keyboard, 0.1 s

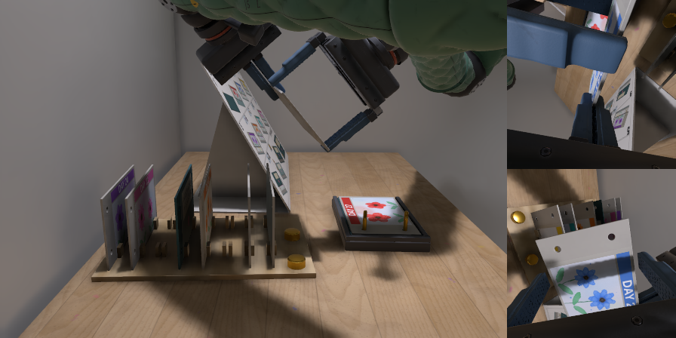R 69 91 629, -77 64 -6, -64 -77 -6, 110. L 31 65 704, 56 71 42, -77 64 -6, 2. Base. Camera 1092, 0 26 96, 100 1 0

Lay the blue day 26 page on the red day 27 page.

R> x25 L> x2
